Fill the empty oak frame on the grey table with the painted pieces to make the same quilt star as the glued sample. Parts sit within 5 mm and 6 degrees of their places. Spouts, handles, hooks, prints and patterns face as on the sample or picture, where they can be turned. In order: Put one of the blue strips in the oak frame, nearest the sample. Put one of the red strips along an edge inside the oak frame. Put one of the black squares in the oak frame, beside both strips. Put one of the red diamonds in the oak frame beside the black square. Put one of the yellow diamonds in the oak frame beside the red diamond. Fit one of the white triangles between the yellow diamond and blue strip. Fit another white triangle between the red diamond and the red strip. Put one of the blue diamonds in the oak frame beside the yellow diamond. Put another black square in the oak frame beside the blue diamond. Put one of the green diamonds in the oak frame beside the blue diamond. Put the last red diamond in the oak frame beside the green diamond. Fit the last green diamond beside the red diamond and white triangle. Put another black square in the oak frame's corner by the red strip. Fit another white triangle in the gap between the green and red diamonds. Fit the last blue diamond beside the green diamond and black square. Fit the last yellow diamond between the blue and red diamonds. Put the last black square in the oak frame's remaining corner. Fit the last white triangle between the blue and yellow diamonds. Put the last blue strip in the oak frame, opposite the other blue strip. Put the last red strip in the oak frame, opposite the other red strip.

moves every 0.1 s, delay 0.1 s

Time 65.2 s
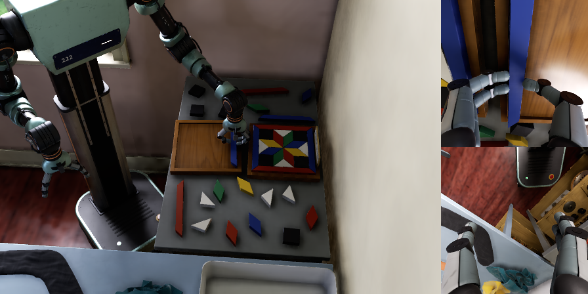C548 R369805482500600500579500561126t500425646i512574647m488574647e319763542 L513839554500600504400500502019t500521629i512485630m488485630e461763610

L500503500496500500500
hold
L500501501499500500500
hold
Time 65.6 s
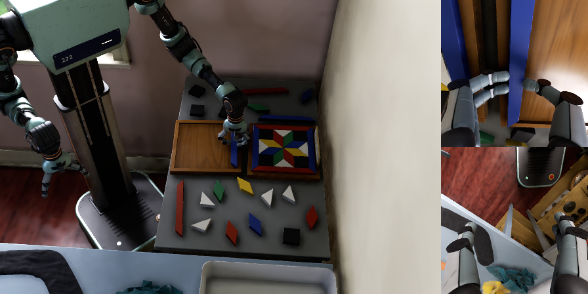C548 R369805482500600500579500561126t500425646i512574647m488574647e319763542 L513841554500600500400500502019t500521629i512485630m488485631e461762611

L500499501
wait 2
Lt500495498i500503499m500503499
L499500500t500498500i500501500m500501500
Lt500501500i500499500m500499500
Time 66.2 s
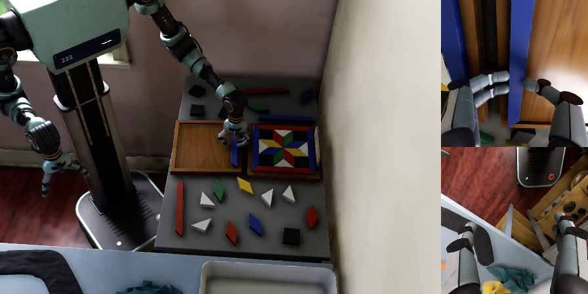C548 R369805482500600500579500561126t500425646i512574647m488574647e319763542 L513841554500600500400500502019t500521629i512485631m488485631e462762611

Lt500502500i500498500m500498500
L499499501t500504500i500497500m500497500
L500497501t500505500i500496500m500496500
L501491505500503500500t500508501i500490500m500490500
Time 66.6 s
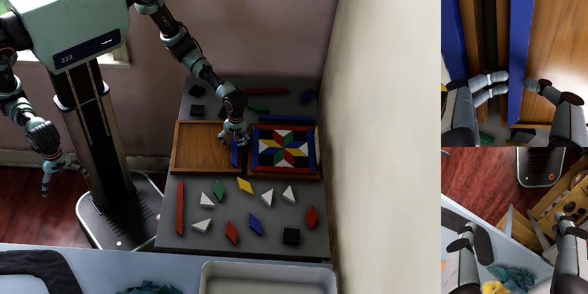C548 R369805482500600500579500561126t500425646i512574647m488574647e319763542 L513841554500600500400500502024t500523630i512482631m488482631e462762612

L503485511500506500500t500505500
L508487524500512500500t500502500
L513493537500518500500
L519497550500525500500
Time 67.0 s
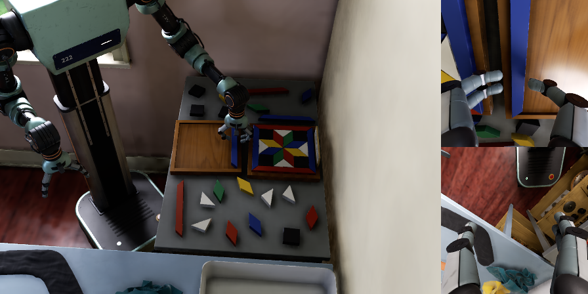C548 R368805482500600500579500561126t500425646i512574647m488574647e319763542 L516837561500600500401500514038t500529630i512473631m488473631e466758621

L521497555500528500500
L523497560500531500500
L522497559500531500500
L522498558500531500500
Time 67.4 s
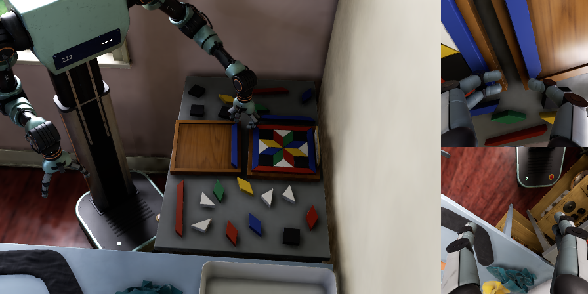C548 R369805482500600500579500561126t500425646i512574647m488574647e319763542 L526836586500600500417500556039t500529630i512473631m488473631e475744637

L522499558500531500500
L522499558500530500500
L522500559500531500500
L522501559500531500500
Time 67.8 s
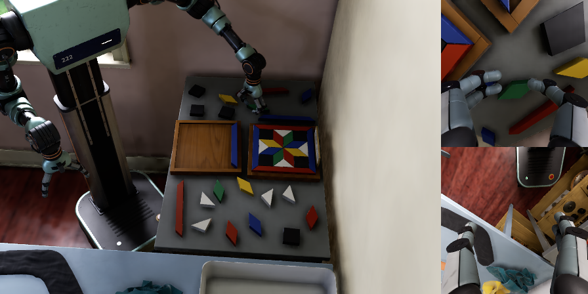C548 R369805482500600500579500561126t500425646i512574647m488574647e319763542 L534836607500600500443500582039t500529630i512473631m488473631e481731644

L522501558500531500500
L519501551500527500500
L516502543500524499500
L510506530500517499500
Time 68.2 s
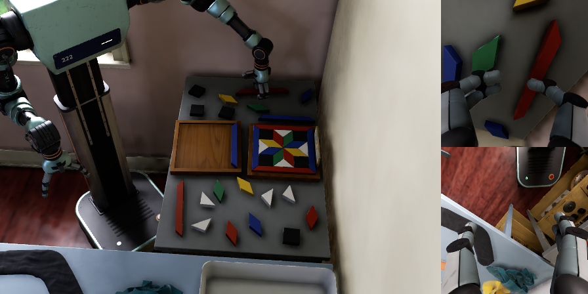C548 R369805482500600500579500561126t500425646i512574647m488574647e319763542 L544837631500600499484501599039t500529630i512473631m488473631e483729644

L507509520501511500500
L503506508501506500500
L500502502
hold
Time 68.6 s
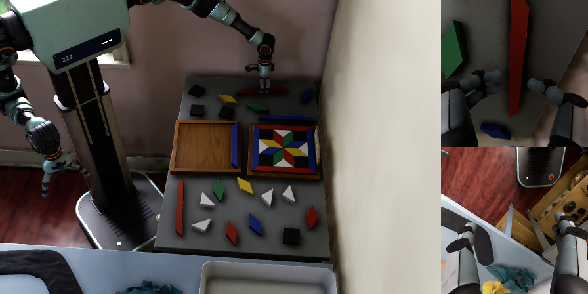C548 R369805482500600500579500561126t500425646i512574647m488574647e319763541 L546840636500600500495500600039t500529630i512473631m488473631e483733640

hold
hold
L500507501t500494500i500506500m500506500
L500514501500499500500
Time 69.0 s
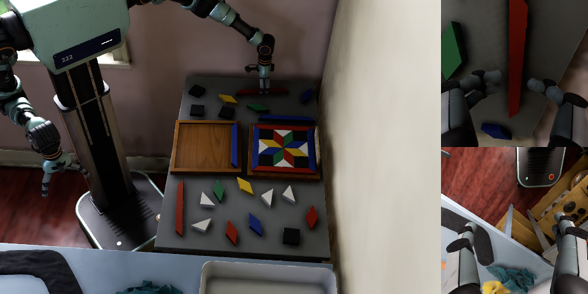C548 R369805482500600500579500561126t500425646i512574647m488574647e319763542 L547840637500600500495500600037t500528630i512473631m488473631e483734639

L499514499
L499508499t500497500i500506500m500506500
Li500506500m500506500
Lt500498500i500506500m500506500
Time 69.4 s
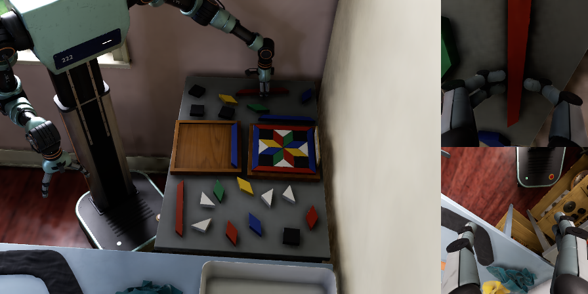C548 R369805482500600500579500561126t500425646i512574647m488574647e319763542 L546845637500600500494500600024t500522630i512481631m488481631e483738635

Lt500497500i500506500m500506500
Lt500501499i500503499m500506499
L499499500t500499499i500501499m500501499
Lt500497498i500502498m500502498
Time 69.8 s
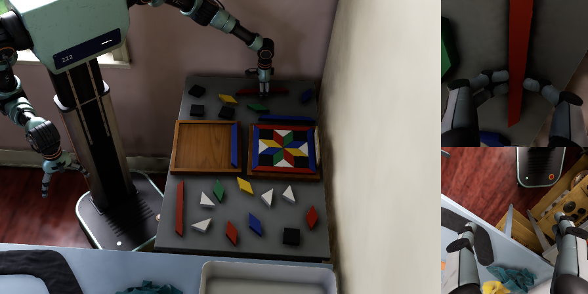C548 R369805482500600500579500561126t500425646i512574647m488574647e319763542 L546845637500600500494500600021t500523630i512484631m488485631e483738635

Lt500494497i500503498m500502498
hold
Lt500494497i500505498m500505498
L499497500t500494498
